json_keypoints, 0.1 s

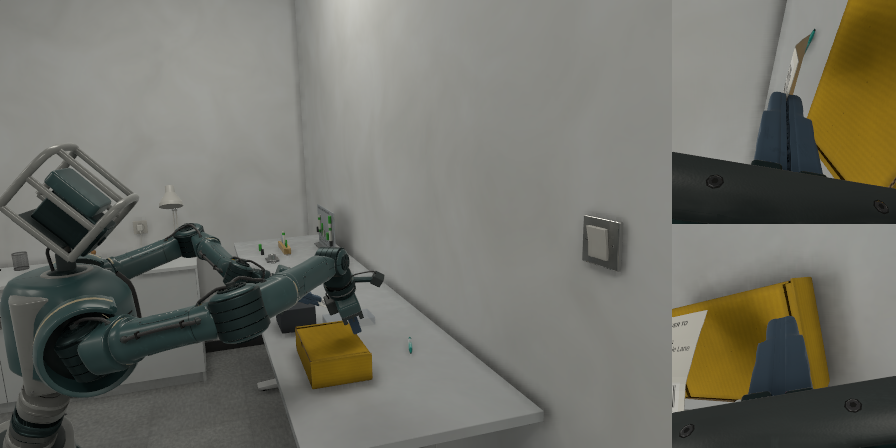R 608 -216 149, 39 25 -89, -23 -91 -36, 0. L 577 -68 181, 88 -22 -42, -41 10 -91, 0. Base. Camera 45 -1222 615, 45 87 -18, 88 -47 -5
{"right": {"points": [560.6, -246.5, 255.6, 609.8, -207.2, 153.0, 605.3, -225.3, 145.8]}, "left": {"points": [471.2, -42.0, 231.2, 572.9, -67.5, 171.9, 581.0, -69.5, 190.1]}, "base": [0.0, 0.0, 0.000]}

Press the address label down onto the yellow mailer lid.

{"right": {"points": [561.0, -245.7, 255.6, 610.3, -205.8, 153.2, 605.5, -225.1, 145.6]}, "left": {"points": [470.0, -40.9, 219.6, 571.7, -66.4, 160.3, 579.9, -68.4, 178.7]}, "base": [0.1, 0.0, 0.000]}
